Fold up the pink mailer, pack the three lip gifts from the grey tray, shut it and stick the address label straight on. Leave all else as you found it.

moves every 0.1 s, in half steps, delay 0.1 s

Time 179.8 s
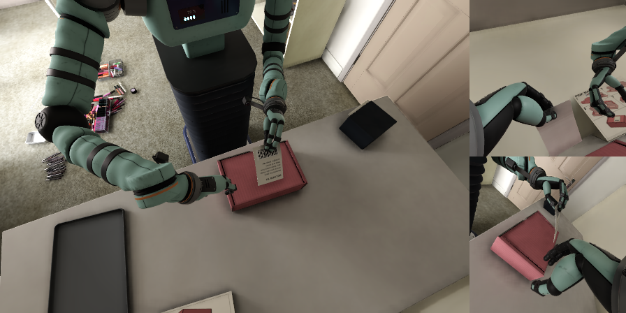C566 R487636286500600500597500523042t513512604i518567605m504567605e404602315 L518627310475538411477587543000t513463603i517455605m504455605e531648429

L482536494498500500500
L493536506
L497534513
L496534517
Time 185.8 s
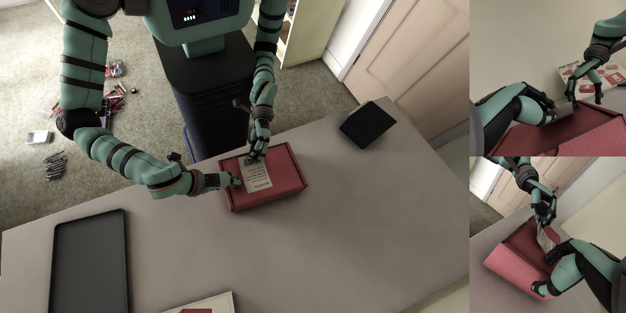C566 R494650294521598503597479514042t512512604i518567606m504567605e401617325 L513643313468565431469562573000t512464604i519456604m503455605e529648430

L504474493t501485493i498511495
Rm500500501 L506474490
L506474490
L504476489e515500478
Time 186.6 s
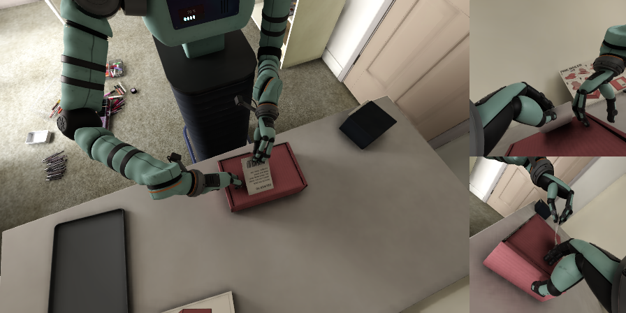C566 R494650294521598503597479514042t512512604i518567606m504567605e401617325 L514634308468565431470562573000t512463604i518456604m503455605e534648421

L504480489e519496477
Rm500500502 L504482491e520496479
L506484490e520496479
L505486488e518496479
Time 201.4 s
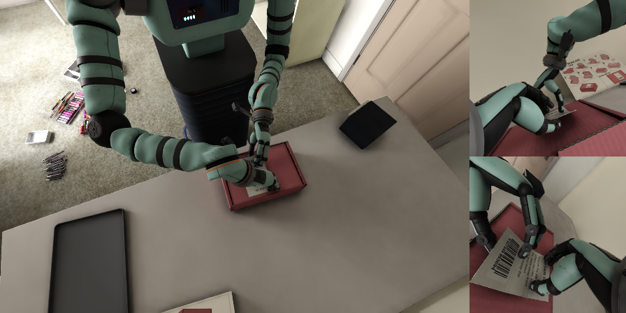C566 R518649294501600499600499490042t514512605i518567605m503566605e425610317 L513644311470566431468561573022t512478604i518443605m503443606e540648426

R498510500 L496498511
L495496515
L496494519
Rt498500499m500508502 L498494525
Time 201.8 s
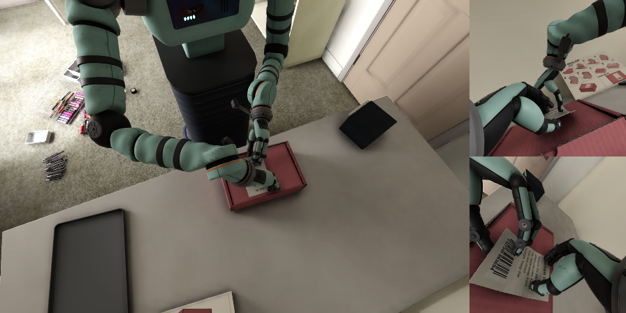C566 R518649294501600499600499490042t514512605i518567605m504566605e426610317 L512644314470566431468561573022t513478604i518443605m503443606e539648430

L499492531
L512490534
Rt499500500 L531488536
Rt500500501 L552486537
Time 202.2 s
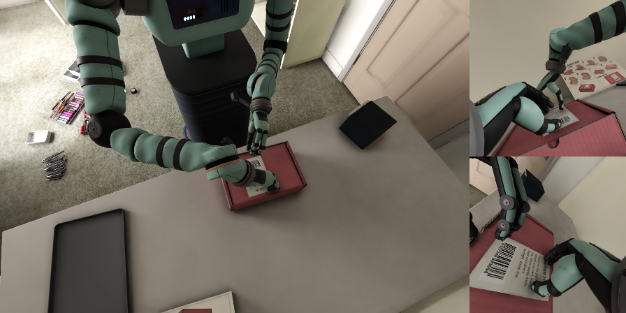C566 R518649294501600499600499490042t512512604i518567605m504567605e425610317 L513642321470566431468561573022t513478604i518443605m503443606e542647437

Rm499508503 L572484534
L585482531
Rt501500500 L591484530e590464534
L591484528
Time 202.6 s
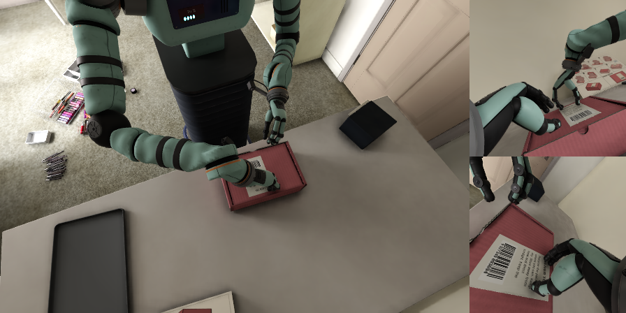C566 R518649294501600499600499491042t512512605i518567605m503566605e425610317 L529639329470566431469561573022t513478604i518443605m503443606e559642445

L588484526
Rt501500500 L578486525
L562488520
Rm500509502 L542490513
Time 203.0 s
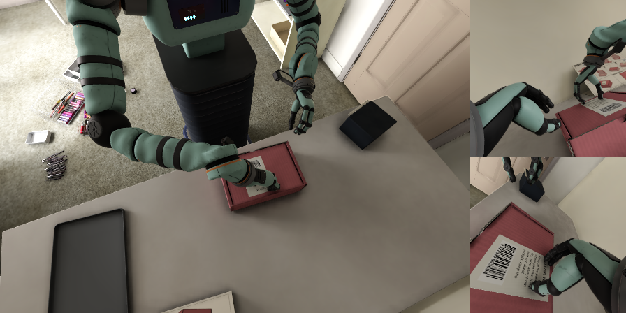C566 R518649294501600499600499491042t513512604i518567605m503566605e425610317 L547636335469566431469561573022t513478604i518443605m503443606e573632453

Rm500510502 L517494504
hold
hold
hold
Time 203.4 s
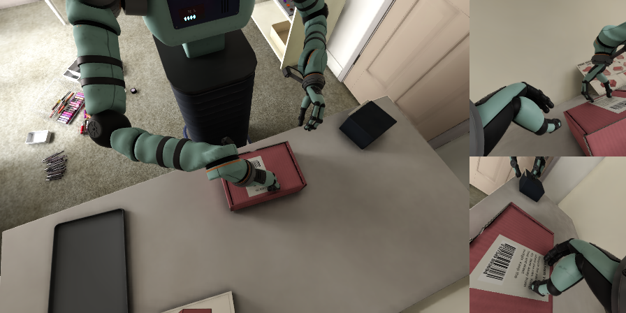C566 R518649294501600499600499490042t513512604i518567605m504566605e425610317 L551635336470566431468561573022t513478604i518443605m503443606e575630454

hold
L500500500
hold
Rm499510502
hold
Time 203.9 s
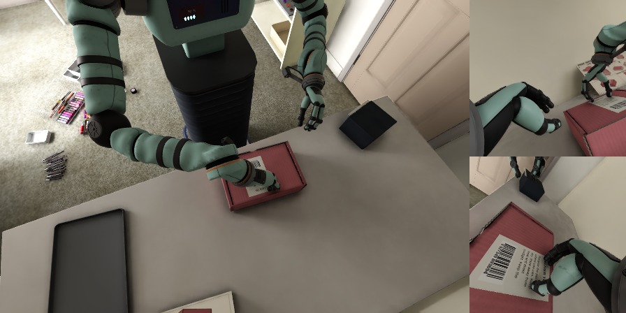C566 R518649294501600499600499490042t513512604i518567605m503566605e425610317 L551636336470566431468561573022t513478604i518443605m503443606e575630454

hold
R497500503t500496500i500502500m499513502 Lt500506500i500495500m500495500
R495490505m500514502 Lt500511500i500489500m500489500
R495484512t500498500 L500498500t500516500i500484500m500485500
R492482520m500501500 Lt500515500i500485500m500485500
R490494527m500492499
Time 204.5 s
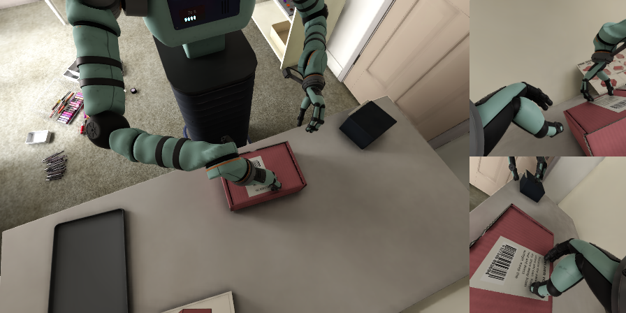C566 R517647295500600500600500491052t513509604i518569605m503579607e424610316 L552636335470566431468561573047t512490605i518431606m503431606e575630454

R491508525m500490498
R495516515
R497516507
R497500503
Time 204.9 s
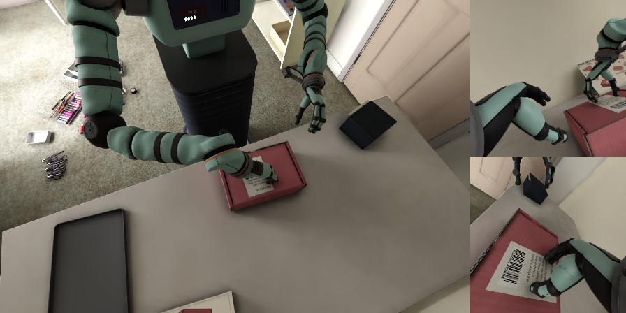C566 R516649299500600500600500491047t513509604i518569605m503570605e422612317 L551636336470566431468561573061t512497605i518424605m503424606e575630454

R495488505
R495480514m501499501
R493482522
R491496525
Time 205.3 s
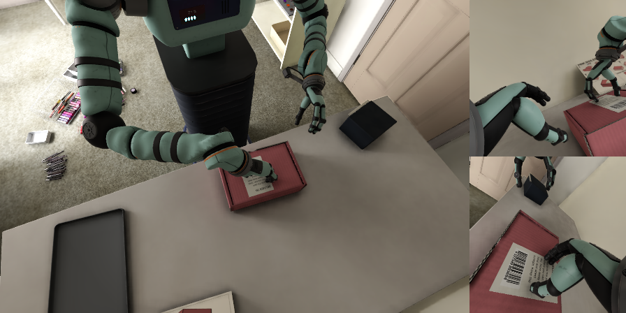C566 R516647301500600500600500491047t513509604i518569605m503569605e421611317 L551636336470566431468561573061t512498605i518424605m503424606e574630454

R493510522
R495516514
R497516505
R497500505
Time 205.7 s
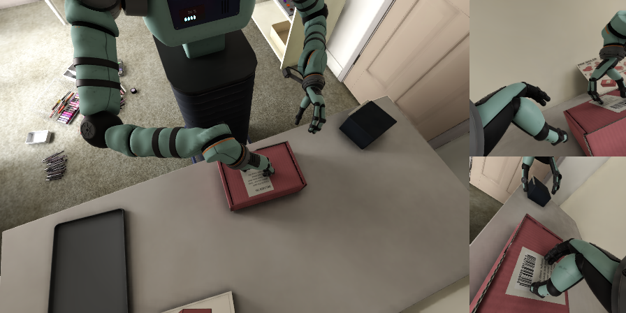C566 R515649305500600500600500491047t513510604i518569605m504569605e420613318 L551636336470566431468561573061t512498605i518424605m503424606e574630454

R496488507m499501500
R495480514
R493482522
R492496527e494510508
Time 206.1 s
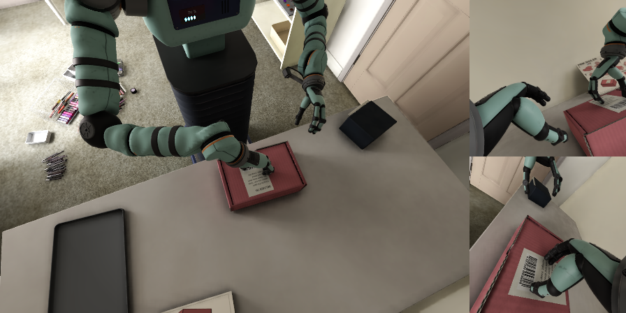C566 R514647307500600500600500491047t513510604i518569605m503569605e418612318 L551636336470566431468561573061t512498605i518424605m503424606e574630454

R491510523
R495516514
R497516507
R499500502
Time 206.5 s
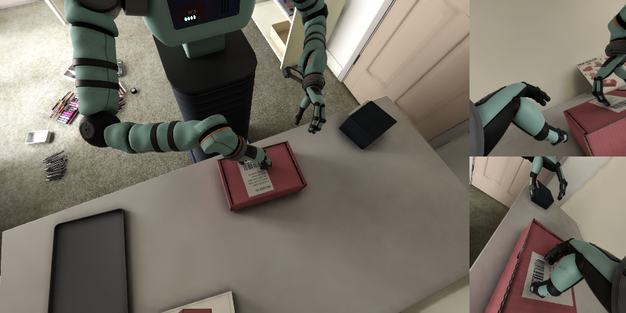C566 R513649311500600500600500491047t513510604i518569605m503569605e417615320 L551636336470566431468561573061t512498605i518424605m503424606e574630454

R496484501m501500501
R487468497
R471460492
R451460483
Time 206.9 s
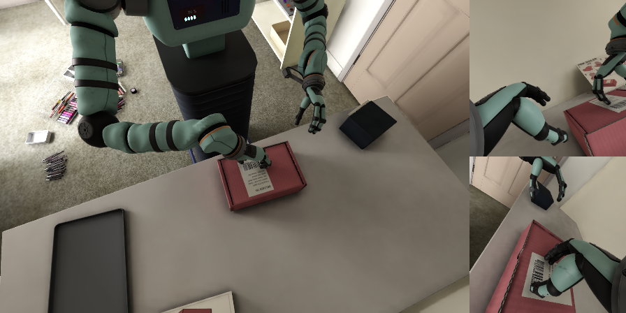C566 R511645310500600500600500491047t513510604i518569605m504569605e415612318 L552636336470566431468561573061t512498605i518424605m503424606e574630454

R435462476
R424464473
R417466470
R415468471e431472510
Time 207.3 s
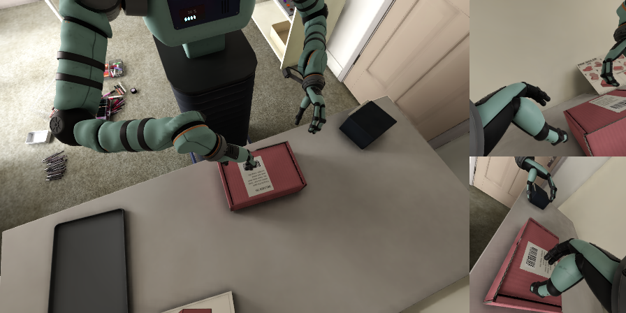C566 R497637304501600500600499491047t513510604i518569605m504569606e400605318 L551636336470566431468561573061t512498605i518424605m503424606e574630454

R419470472e436474515
R432474475e447474512
R448478481e463478509
R471488490
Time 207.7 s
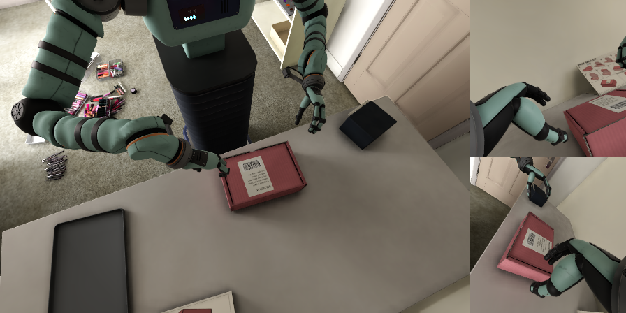C566 R481632298501600500600499491047t513510604i518569605m504569606e388600320 L551636336470566431468561573061t512498605i518424605m503424606e574630454

hold
hold
hold
hold
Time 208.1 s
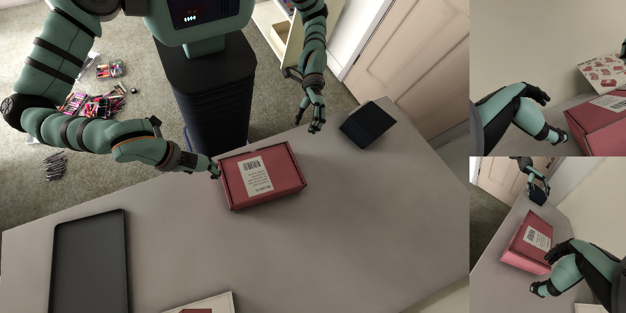C566 R478631297500600500600500491047t513510604i518569605m504569606e387599321 L551636336470566431468561573061t512498605i518424605m503424606e575630454

hold
L499496504
hold
L499496502
hold
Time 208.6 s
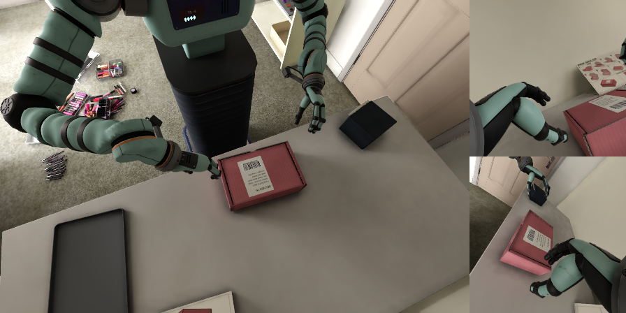C566 R478631297500600500600500491047t513510604i518569605m504569606e387599321 L551636336470566431468561573061t512498605i518424605m503424606e574630454

hold
hold
hold
hold
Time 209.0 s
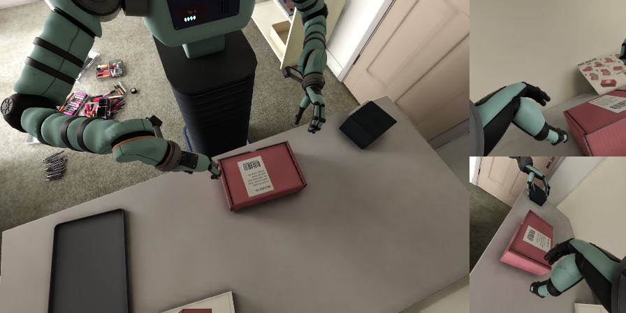C566 R478631297500600500600500491047t513510604i518569605m504569606e387599320 L551636336470566431468561573061t512498605i518424605m503424606e574630454

hold
hold
hold
hold
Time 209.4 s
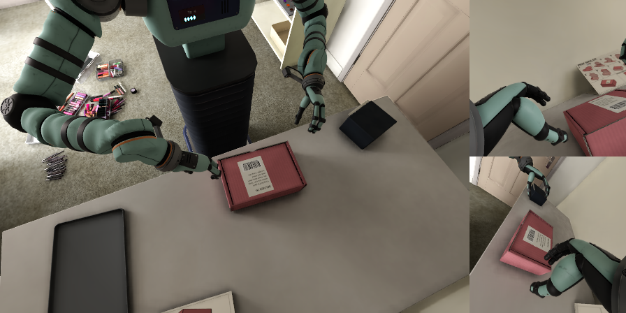C566 R478631297500600500600500491047t513510604i518569605m504569606e387599320 L551636336470566431468561573061t512498605i518424605m503424606e574630454

done
